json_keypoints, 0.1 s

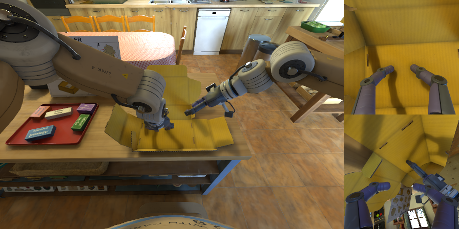R 449 -66 125, 18 67 -72, -81 51 28, 45, tips 0 -31 130, 0 30 131. L 435 53 19, 38 -1 -92, 0 -100 1, 36, tips 0 28 146, 0 -25 146. Base. Head 0 48. Camera 101 -1 484, 67 0 -75, 0 -100 0
{"right": {"points": [427.6, -147.0, 210.9, 475.4, -82.9, 115.8, 422.9, -49.8, 133.6], "thumb": [0.0, -30.7, 130.1], "index": [0.0, 30.5, 130.8]}, "left": {"points": [388.9, 53.9, 130.0, 434.6, 25.1, 19.2, 434.7, 81.1, 18.8], "thumb": [0.0, 27.8, 146.1], "index": [0.0, -24.9, 146.2]}, "base": [0.0, 0.0, 0.000], "head": [0.000, 0.839]}

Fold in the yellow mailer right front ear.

{"right": {"points": [364.1, -142.6, 207.7, 420.6, -84.0, 113.8, 360.0, -61.3, 113.8], "thumb": [0.0, -30.6, 130.3], "index": [0.0, 30.5, 130.7]}, "left": {"points": [388.5, 52.3, 119.5, 432.8, 7.4, 8.0, 433.2, 97.4, 8.1], "thumb": [0.0, 47.3, 148.3], "index": [0.0, -39.3, 149.4]}, "base": [0.1, -0.2, 0.000]}
